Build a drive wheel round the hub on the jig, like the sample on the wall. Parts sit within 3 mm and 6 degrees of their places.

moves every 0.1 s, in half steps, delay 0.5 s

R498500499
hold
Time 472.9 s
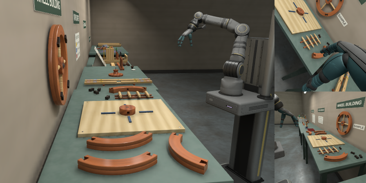C515 R580529699500600500410500457081t513490603i518589604m503590605e665505671

Re493490486
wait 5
B504504498
B511510494
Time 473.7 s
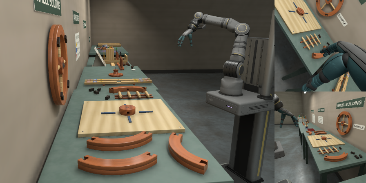C515 R581529699500600500410500457081t513490603i518589604m503590605e664504669

B520517489
B527523485
B534529481
B540534478
B545538475
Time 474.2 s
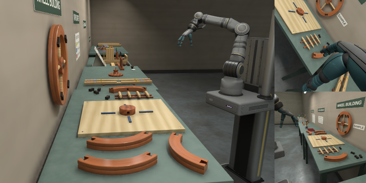C515 R580529698500600500409500458081t513490603i518589604m503590605e664504669

B550541473
B553544471
B556547470
B556548469
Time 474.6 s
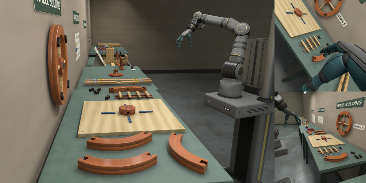C515 R576529688500600500408500462081t513490603i518589604m503590605e659504656

B557547469
B555545469
B553544471
B549541473
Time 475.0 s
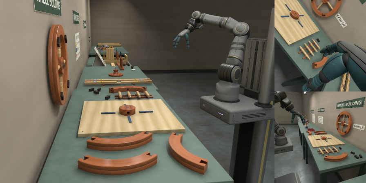C515 R568529670500600500405500469081t513490603i518589604m503590605e649504633

B544537476
B538533479
B532528482
B525522486
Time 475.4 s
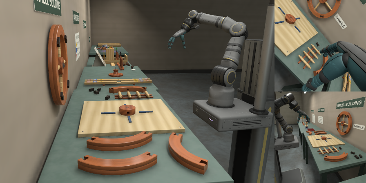C515 R557529651500600500403500477081t513490603i518589604m503590605e635504607

B517515490
R499500504 B509508495
hold
hold
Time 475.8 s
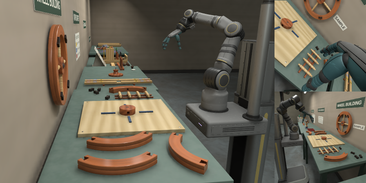C515 R548529637500600500401500484081t513490603i518589604m503590605e622504587

hold
hold
hold
hold
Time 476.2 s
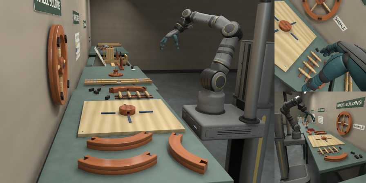C515 R544529632500600500401500486081t513490603i518589604m503590605e616504579

R496494499503500500500
R491484495508500499500e492490482
R485470492516500500500e482482469
R476462487523500501500e473474455
R467460487527500500500e461472447
R452464485530498497500e445470441
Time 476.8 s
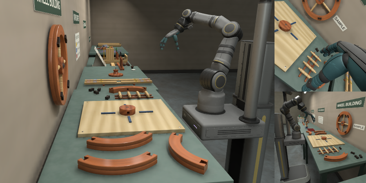C515 R545529632500600500401500486081t513490603i518589604m503590605e616504579

R437476487531496492500e428470442
R422498495528494490500e412472449
R411526507523494486500e398480464
R405558523516492485500e388488485
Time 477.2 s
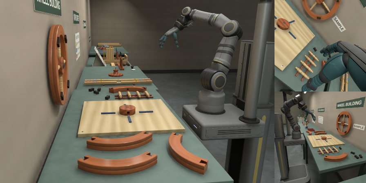C515 R543525632500600507401501486081t513490603i518589604m503590605e613501575

R406592537509492484500
R414622553499494486500e389510533
R429646563491496489500e399520555
R447664570481498494500e416530575
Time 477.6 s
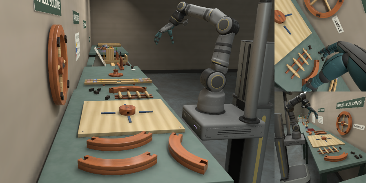C515 R534521630502597524401506485081t513490603i518589604m503590605e603496566

R465670570476500500500e434536588
R480666565472504508500e454542595
R493654557473506513500e474544594
R500636548474508515500e490544587
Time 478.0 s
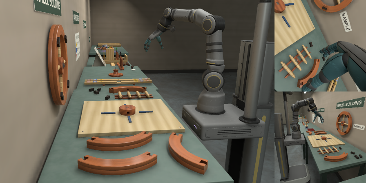C515 R520533635510595531403516482081t513490603i518589604m503590605e584495565

R505614539477510517500e501542578
R508590531481510515500e507536562
R507566522485510514500e509528548
R505542512489506509500e508518531
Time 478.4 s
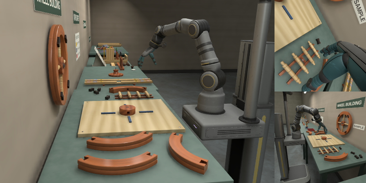C515 R512560646512597519403516479081t513490603i518589604m503590605e571501578

R502522507e507510517
hold
hold
hold
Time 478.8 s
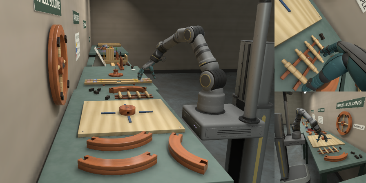C515 R513581652504600505402505483081t513490603i518589604m503590605e570508592

hold
hold
hold
R498498499
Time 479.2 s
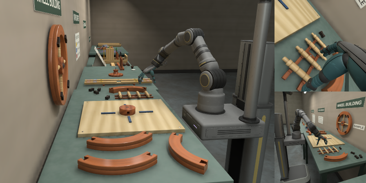C515 R513586654500600500401500485081t513490603i518589604m503590605e571510596

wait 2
R498518499t500504501i500496501m500496500
R498536499t500510501i500490501m500490500
R497556497t500511501i500488501m500488500
R497562497t500513500i500488500m500488500
R498558499t500511500i500489500m500488500
R498550499t500503500i500498500m500498500
R500532500t501515499i500490499m500494499
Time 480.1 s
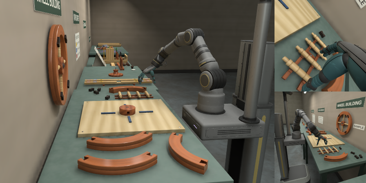C515 R513587654500600500401500485081t513492604i518586605m503587605e571510596

Rt500504500i500497500m500496500
Rt500511499i500493500m500495500
Rt499497500i500502500m500499500
hold
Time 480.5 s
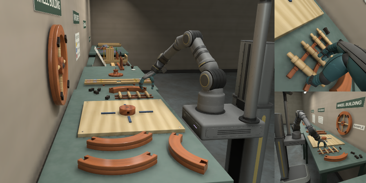C515 R513597654500600500401500485053t513507605i518571606m503572605e570513599

Rt500495500
R498508499t500504500i500495500m500495500
R498524499501502498500t500505500i500495500m500495500
R498534499t500505500i500495500m500495500
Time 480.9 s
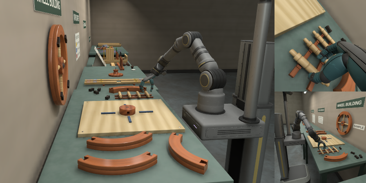C515 R513600654500600500401500485039t513515604i518565606m504568605e570515600

R500530500t500504500i500495500m500496500
R500520500t500504500i500495500m500496500
Rt500504500i500495500m500496500
Rt500504500i500495500m500496500
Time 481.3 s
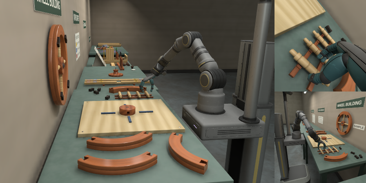C515 R513601654500600500401500485040t513513604i518565605m504566605e570515600

R498500499t500504500i500495500m500496500
Rt500504500i500495500m500496500
Rt500504500i500495500m500496500
Rt500504500i500495500m500496500
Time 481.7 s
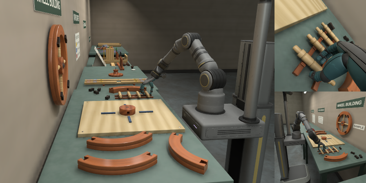C515 R513605654500600500401501486029t513518604i518559605m504561605e569516602

Rt500499500i500498500m500496500
Rt500499500i500500499m500496501
Rm500495500
Rt500504499i500497499m500500499
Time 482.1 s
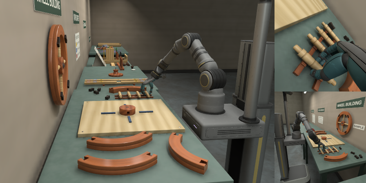C515 R513606654500600500401501486020t513523605i518553605m504556605e569517602

Rt501508498i500494499m500500499
R500496500t501512497i500492498m500499498
R498472499t501512497m500497499
R495444493i499492498
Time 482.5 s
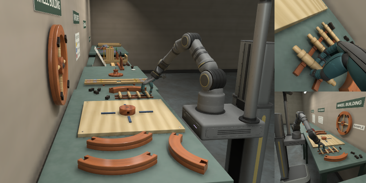C515 R513605654500600500401500486018t513522605i518552605m504552606e569516602

R482426466
R464424434
R445442396
R433464373
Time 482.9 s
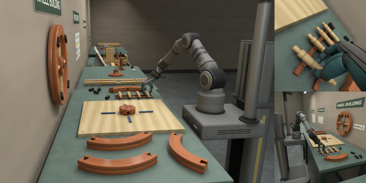C515 R513605654500600500401501486015t513524604i518551605m504552605e569516602

R425484360
R424494356
R424498353
R424500353
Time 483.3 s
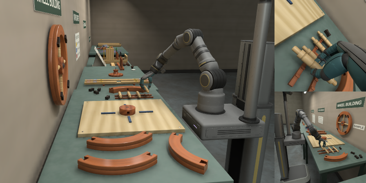C515 R510594648500600501401501486015t513524604i518551606m503552605e570511596

R424502353
R425506358499498502500
R432518371
R443532392
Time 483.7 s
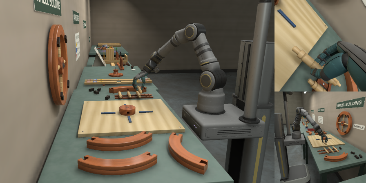C515 R498591625501600501401501486015t513524604i518551606m503552605e570504585

R461548429
R479552460
R491540486
R497522497
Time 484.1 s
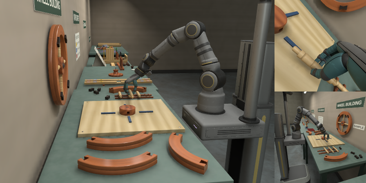C515 R486592602500600501401500486015t513524604i518551606m503552605e568501576

hold
hold
hold
hold
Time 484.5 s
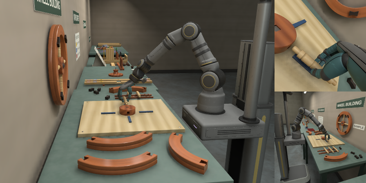C515 R479599590500600500401500485015t513524604i518551606m503552605e563503575

hold
R500500500496504499500
R500502500491506498500
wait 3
Ri500491497
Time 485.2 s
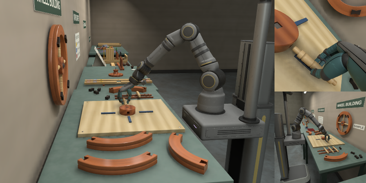C515 R479601590500600500401500485015t513524604i518551606m503552605e562504577

hold
R502500501
hold
hold
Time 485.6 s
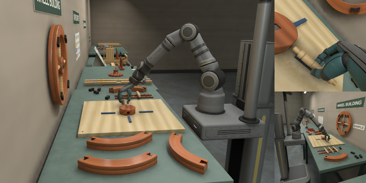C515 R479601589501600496401500488015t513524604i518551606m503552605e562504577

hold
hold
R498500499500502500500
R500502497500504500500
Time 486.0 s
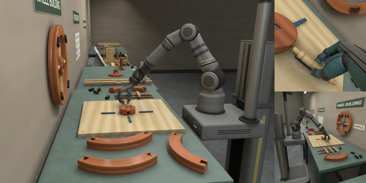C515 R479601589501600496401500488015t513524604i518550606m503552605e562504577

R500502494
R501502493
R499502492
R501502490
R501500487
